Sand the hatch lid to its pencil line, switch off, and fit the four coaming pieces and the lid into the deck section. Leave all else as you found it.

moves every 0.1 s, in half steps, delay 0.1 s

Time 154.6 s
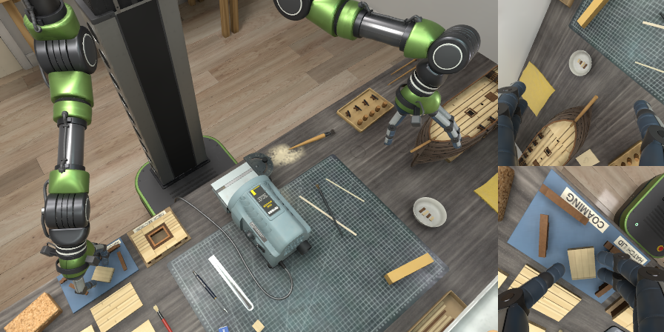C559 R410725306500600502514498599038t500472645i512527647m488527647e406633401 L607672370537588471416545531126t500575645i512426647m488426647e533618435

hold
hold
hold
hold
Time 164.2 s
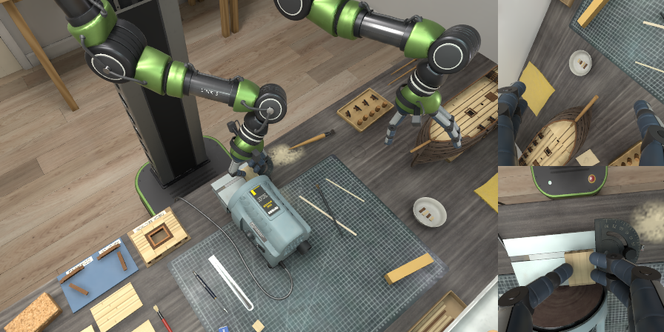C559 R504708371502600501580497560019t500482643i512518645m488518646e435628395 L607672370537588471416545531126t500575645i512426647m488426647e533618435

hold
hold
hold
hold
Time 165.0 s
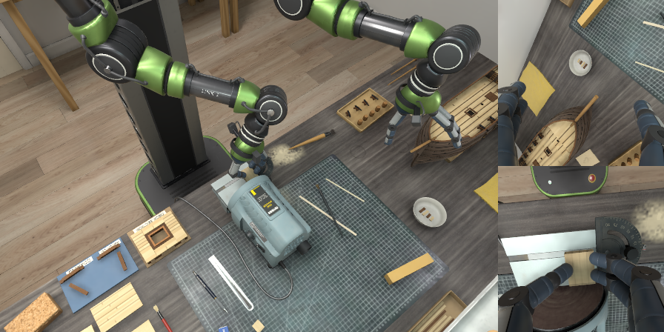C559 R505710369502600502580497560019t500482643i512518645m488518646e437627394 L607672370537588471416545531126t500575645i512426647m488426647e533618435

R509504486
R506502489
R503500490
R503500490
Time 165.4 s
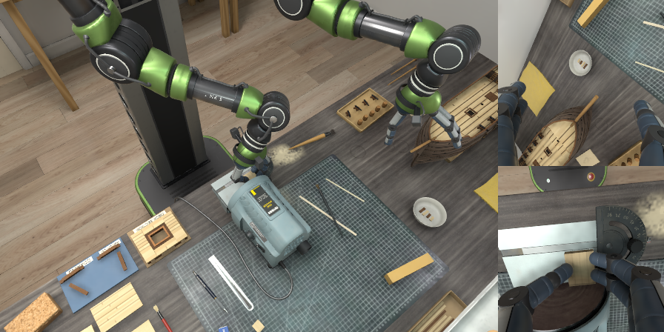C559 R507711367503600503580496560019t500482643i512518645m488518646e439626393 L607672370537588471416545531126t500575645i512426647m488426647e533618435

hold
hold
hold
hold
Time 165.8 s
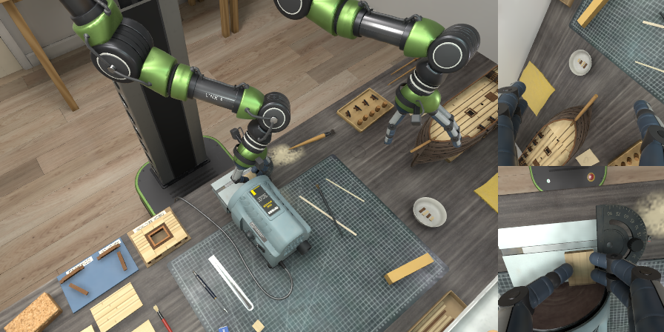C559 R507711367502600503580496560019t500482643i512519646m488519646e439626393 L607672371537588471416545531126t500575645i512426647m488426647e534618435

hold
hold
hold
hold
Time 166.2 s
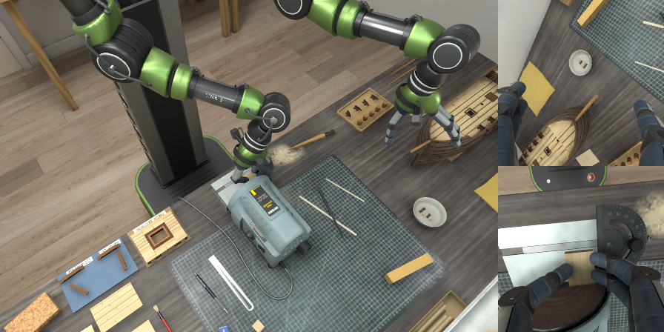C559 R507711367502600503580496560019t500482643i512519646m488519646e439626393 L607672370537588471416545531126t500575645i512426647m488426647e534618435

hold
hold
hold
hold
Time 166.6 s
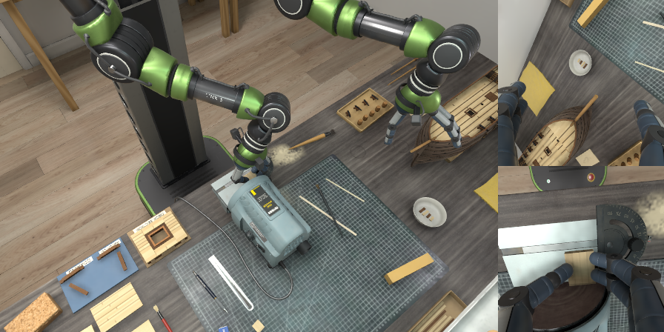C559 R507711367502600503580496560019t500482643i512519646m488519646e439626393 L607672370537588471416545531126t500575645i512426647m488426647e534618435

hold
hold
hold
hold
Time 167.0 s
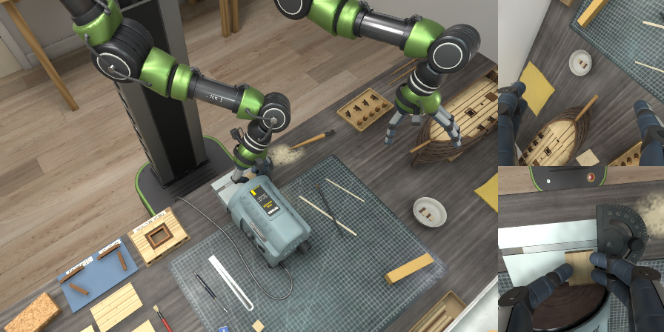C559 R507711367502600503580496560019t500482643i512519646m488519646e439626393 L607672370537588471416545531126t500575645i512426647m488426647e534618435

hold
hold
hold
hold
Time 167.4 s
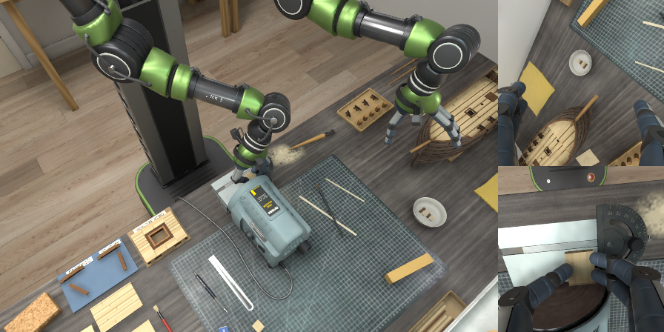C559 R507711367502600503580496560019t500482643i512519646m488519646e439626393 L607672370537588471416545531126t500575645i512426647m488426647e534618435

hold
hold
hold
hold
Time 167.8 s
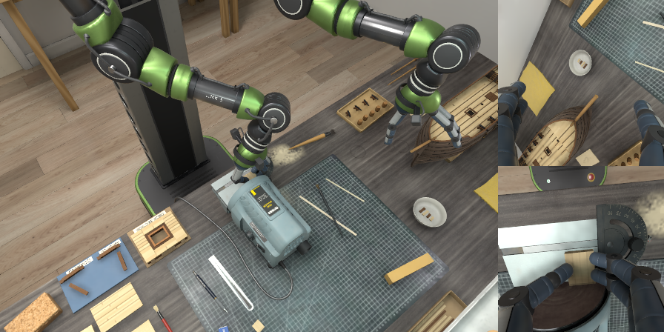C559 R507711367502600503580496560019t500482643i512519646m488519646e439626393 L607672370537588471416545531126t500575645i512426647m488426647e534618435

hold
hold
hold
hold
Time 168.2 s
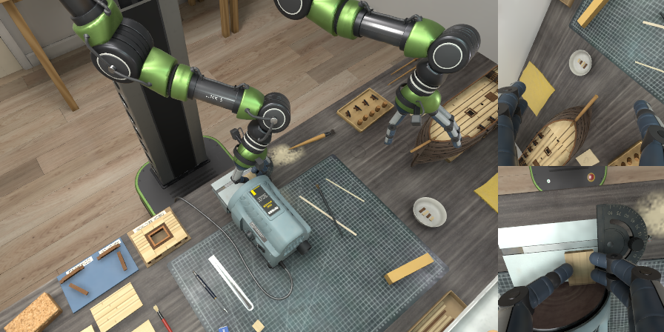C559 R507711367502600503580496560019t500482643i512519646m488519646e439626393 L607672370537588471416545531126t500575645i512426647m488426647e534618435

hold
hold
hold
hold
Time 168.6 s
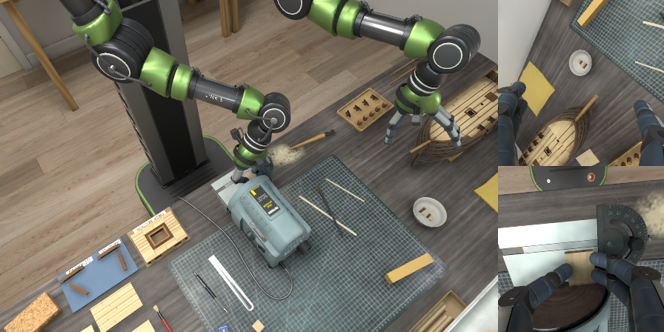C559 R507711367502600503580496560019t500482643i512519646m488519646e439626393 L607672370537588471416545531126t500575645i512426647m488426647e534618435

hold
hold
hold
hold
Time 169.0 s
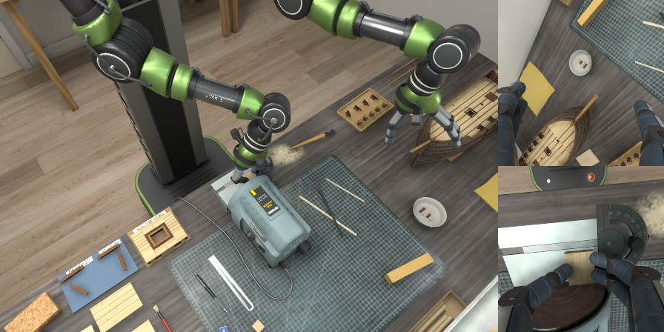C559 R507711367502600503580496560019t500482643i512519646m488519646e439626393 L607672370537588471416545531126t500575645i512426647m488426647e534618435

hold
hold
hold
hold
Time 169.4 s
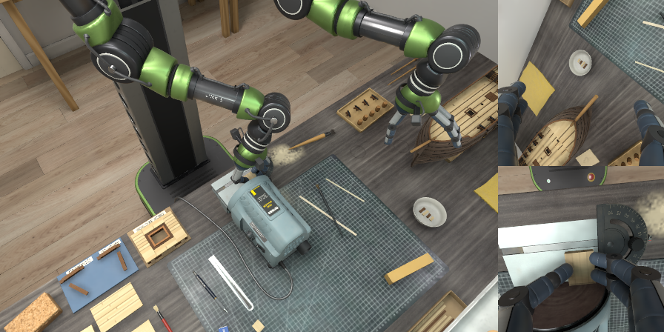C559 R507711367502600503580496560019t500482643i512519646m488519646e439626393 L607672370537588471416545531126t500575645i512426647m488426647e534618435

hold
hold
hold
hold
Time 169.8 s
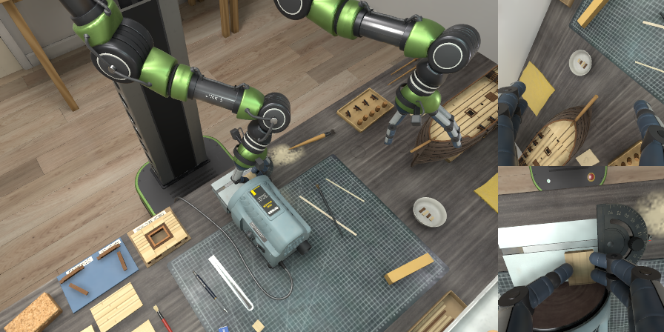C559 R507711367502600503580496560019t500482643i512519646m488519646e439626393 L607672370537588471416545531126t500575645i512426647m488426647e534618435

hold
hold
hold
hold
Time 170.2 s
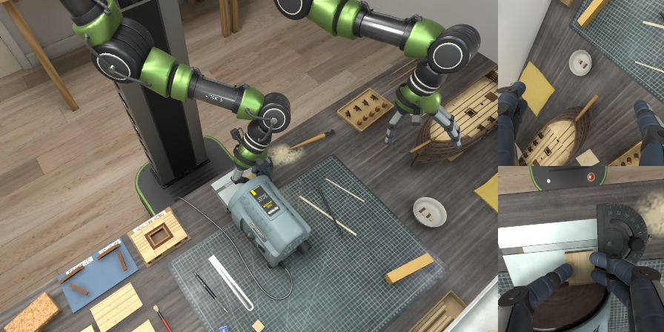C559 R507711367502600503580496560019t500482643i512519646m488519646e439626393 L607672370537588471416545531126t500575645i512426647m488426647e534618435

hold
hold
hold
hold
